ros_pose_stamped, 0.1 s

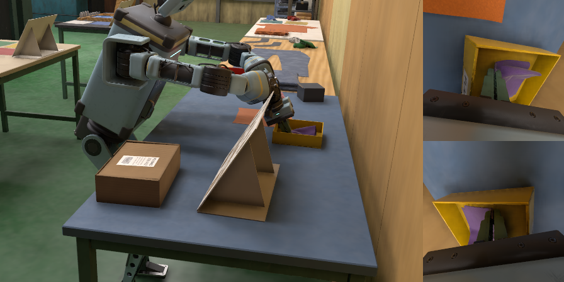R 646 -74 25, 49 1 -87, -87 4 -48, 5. L 637 15 25, 48 -4 -87, 87 -5 48, 2. Base. Camera 646 -1947 662, -15 93 -34, 98 18 3
right_pose: {position: {x: 0.6458, y: -0.0744, z: 0.0253}, orientation: {x: -0.671, y: 0.698, z: -0.169, w: 0.185}}
right_gripper: {position: 0.0049}
left_pose: {position: {x: 0.6368, y: 0.0154, z: 0.0248}, orientation: {x: 0.705, y: 0.664, z: 0.167, w: 0.186}}
left_gripper: {position: 0.0022}
base: {forward: 0.0000, left: 0.0000, turn_left: 0.000}

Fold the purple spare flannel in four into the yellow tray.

right_pose: {position: {x: 0.6488, y: -0.0744, z: 0.0273}, orientation: {x: -0.671, y: 0.698, z: -0.169, w: 0.185}}
right_gripper: {position: 0.0179}
left_pose: {position: {x: 0.6398, y: 0.0154, z: 0.0258}, orientation: {x: 0.705, y: 0.664, z: 0.167, w: 0.186}}
left_gripper: {position: 0.0182}
